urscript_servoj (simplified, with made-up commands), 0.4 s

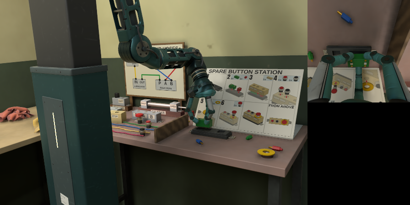R joints 7 3 84 -39 -96 -78, 362 -103 57, 0 0 -100, 34 94 0, 33, tips 0 -23 151, 20 12 151, -24 14 152. Torso joints 789. Base. Camera -522 -747 366, 68 70 -21, 71 -71 -6
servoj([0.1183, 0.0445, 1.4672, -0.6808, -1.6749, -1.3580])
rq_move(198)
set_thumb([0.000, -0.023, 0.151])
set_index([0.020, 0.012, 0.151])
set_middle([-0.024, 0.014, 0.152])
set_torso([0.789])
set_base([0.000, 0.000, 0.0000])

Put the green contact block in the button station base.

servoj([0.1131, 0.0471, 1.4491, -0.6870, -1.6681, -1.3363])
rq_move(225)
set_thumb([0.000, -0.020, 0.150])
set_index([0.010, 0.010, 0.147])
set_middle([-0.010, 0.007, 0.146])
set_base([0.000, 0.000, -0.0006])
